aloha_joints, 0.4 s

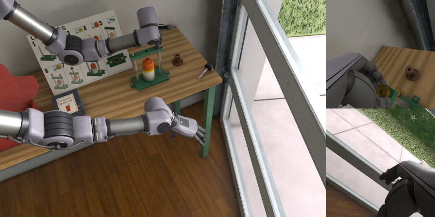R joints 33 -17 43 154 42 -162, 622 23 63, 0 0 -100, 100 0 0, 96, tips 15 -12 123, 26 105 124, 5 106 125, -16 106 122, -40 102 103. L joints 24 10 77 -28 -94 75, 533 448 199, 0 0 -100, -13 -99 0, 21, tips 15 -29 124, 22 -64 126, 5 -64 125, -11 -40 62, -27 -38 56. Torso joints 599. Base. Camera 566 -571 961, -3 64 -77, 100 -4 -7
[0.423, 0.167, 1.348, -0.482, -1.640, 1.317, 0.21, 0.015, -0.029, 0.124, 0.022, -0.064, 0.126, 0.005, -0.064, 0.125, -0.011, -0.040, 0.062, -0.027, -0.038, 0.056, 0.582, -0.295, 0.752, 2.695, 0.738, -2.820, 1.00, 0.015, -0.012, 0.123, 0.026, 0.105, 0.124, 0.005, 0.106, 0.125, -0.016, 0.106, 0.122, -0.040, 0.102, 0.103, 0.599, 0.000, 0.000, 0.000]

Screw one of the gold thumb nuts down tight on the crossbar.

[0.216, 0.339, 1.644, -0.045, -1.339, 0.654, 0.05, 0.016, -0.045, 0.119, 0.021, -0.054, 0.123, 0.005, -0.056, 0.122, -0.011, -0.042, 0.058, -0.027, -0.038, 0.053, 0.582, -0.296, 0.752, 2.694, 0.737, -2.819, 1.00, 0.015, -0.012, 0.123, 0.026, 0.105, 0.124, 0.005, 0.106, 0.125, -0.016, 0.106, 0.122, -0.040, 0.102, 0.103, 0.599, 0.000, 0.000, 0.000]
